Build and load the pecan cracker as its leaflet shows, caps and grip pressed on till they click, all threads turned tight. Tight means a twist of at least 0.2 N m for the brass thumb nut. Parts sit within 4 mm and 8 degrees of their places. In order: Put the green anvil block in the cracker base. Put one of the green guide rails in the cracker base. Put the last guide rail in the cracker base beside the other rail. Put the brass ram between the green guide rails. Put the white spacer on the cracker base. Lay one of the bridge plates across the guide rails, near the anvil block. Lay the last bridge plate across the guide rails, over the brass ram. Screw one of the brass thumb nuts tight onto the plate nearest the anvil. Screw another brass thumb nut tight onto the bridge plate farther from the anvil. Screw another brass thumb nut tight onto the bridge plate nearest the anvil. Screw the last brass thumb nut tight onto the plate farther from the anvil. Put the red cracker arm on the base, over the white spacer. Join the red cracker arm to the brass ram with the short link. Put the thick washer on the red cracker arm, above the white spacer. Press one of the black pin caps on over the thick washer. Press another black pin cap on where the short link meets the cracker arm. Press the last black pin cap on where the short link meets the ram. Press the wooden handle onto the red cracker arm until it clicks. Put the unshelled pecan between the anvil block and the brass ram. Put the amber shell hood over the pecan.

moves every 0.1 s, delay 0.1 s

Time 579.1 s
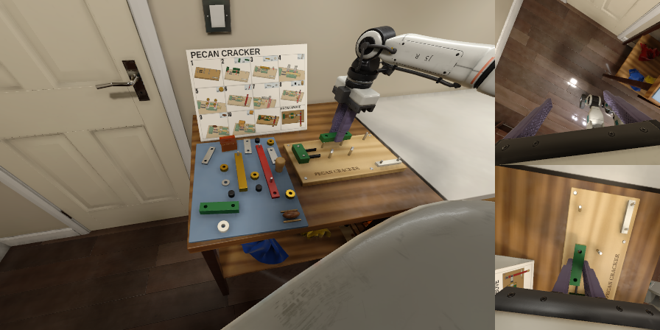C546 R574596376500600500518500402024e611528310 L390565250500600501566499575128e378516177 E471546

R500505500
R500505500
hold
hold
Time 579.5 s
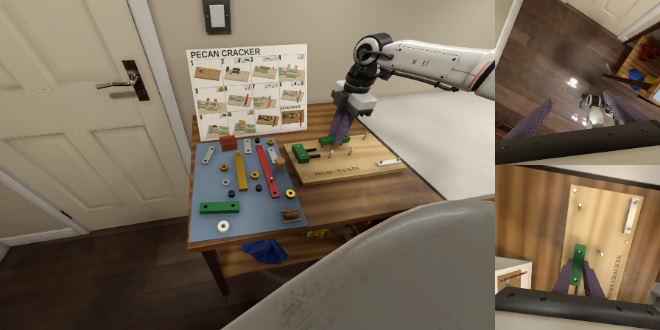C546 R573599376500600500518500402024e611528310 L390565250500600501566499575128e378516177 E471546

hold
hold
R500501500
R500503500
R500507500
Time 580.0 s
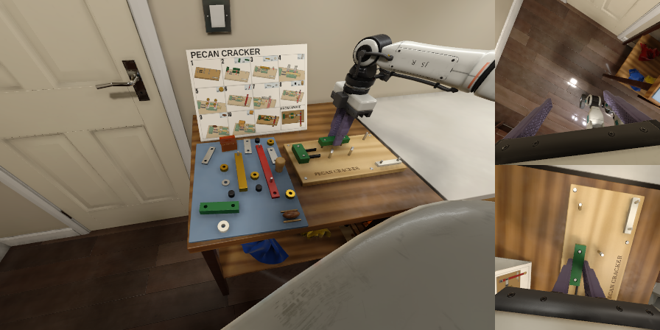C546 R574599376500600500518500402024e611528311 L390565250500600501566499575128e378516177 E471546

R500509500
R500507499
R500505500500500500510
R500502500500500500506
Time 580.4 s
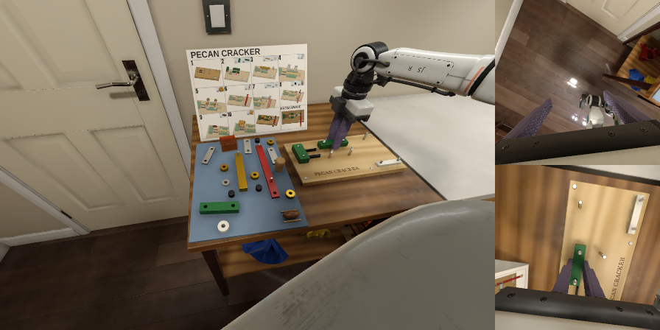C546 R574603376500600500518500402024e611529311 L390565250500600501566499575128e378516177 E471546

hold
hold
R500499500
R500495500
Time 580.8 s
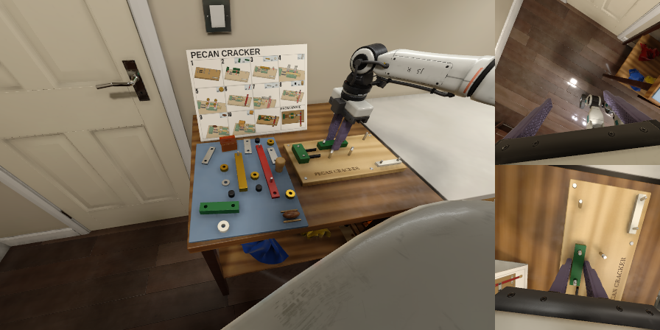C546 R574604376500600500518500402030e611529311 L390565250500600501566499575128e378516177 E471546

R500489500
R499480499
R497473497500501500504
R485476490
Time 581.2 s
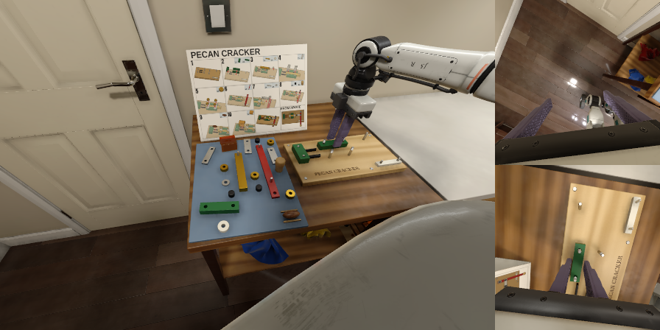C546 R573598376500600500518500402030e611529310 L390565250500600501566499575128e378516177 E471546

R472483482500501500500
R464490476500502500500
R460496473e495493504
R458499472499502500500e491490507
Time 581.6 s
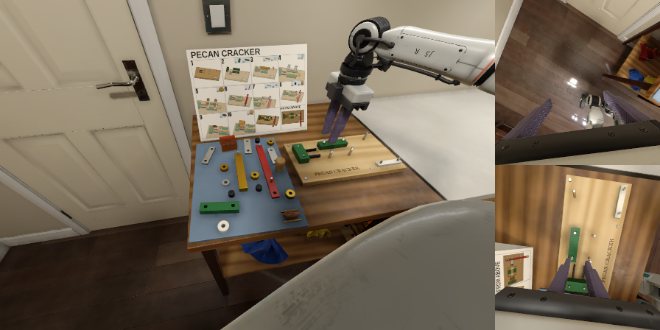C546 R563590368500600501516501401034e611527310 L390565250500600501566499575128e378516177 E471546

R457500472499502500500e489491509
R458500472500502500500e487491510
R458500472500502501500e484489511
R458500472499502501500e482488512
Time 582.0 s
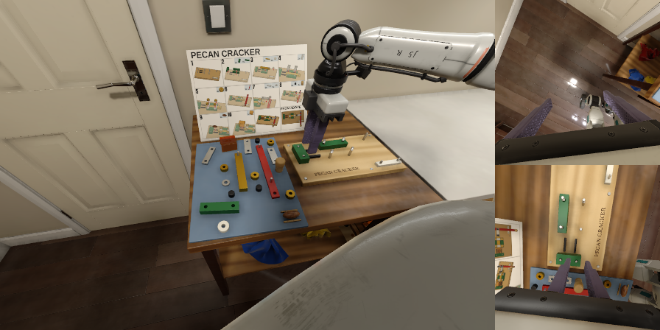C546 R544590356501600501513501401034e606523314 L390565250500600501566500575128e378516177 E471546

R458500472499502501500e477488514
R458500472e474487514
R458500472500502501500e470486514
R458500473e468485513
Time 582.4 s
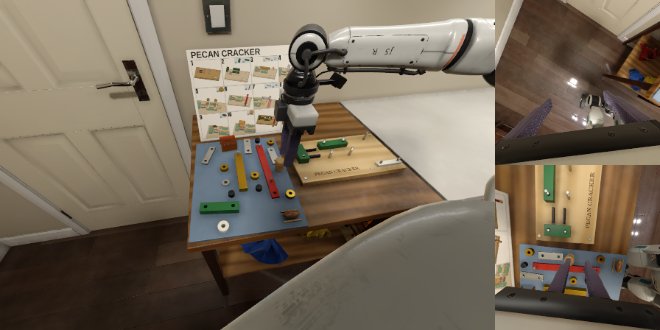C546 R525590343501600500510500401034e596517320 L390565250500600501566500575128e378516177 E471546

R458500473499502501500
R458500472499502501500
R458500472
R458502472500501501500
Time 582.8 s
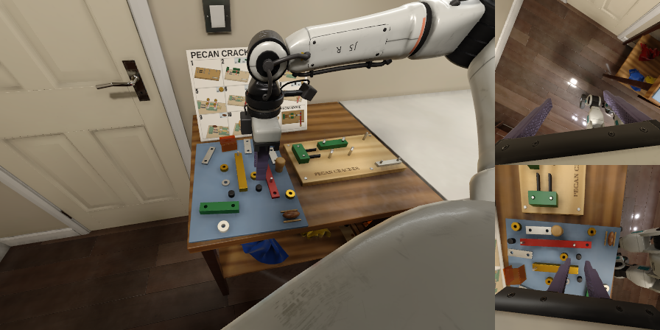C546 R506590331501600500507500400034e580511326 L390565250500600501566500575128e378516177 E471546

R459504473500502501500e456491505
R463508476e459494503
R469512480e465499502
R480514488
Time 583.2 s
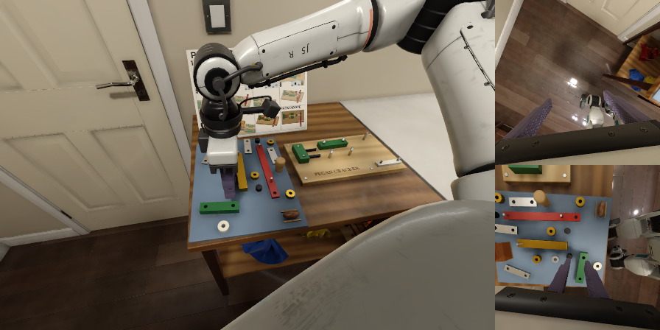C546 R488592319501600500505500400034e560507329 L390565250500600501566500575128e378516177 E471546

R491514494
R497510498
R500507500
hold
